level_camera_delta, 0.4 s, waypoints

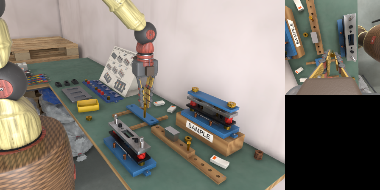R 16 372 819, 1 100 1, -88 2 -47, 14. Base. Camera 570, 1 38 92, 100 -2 0

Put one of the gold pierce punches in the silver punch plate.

R418502456499511501486 B500500500
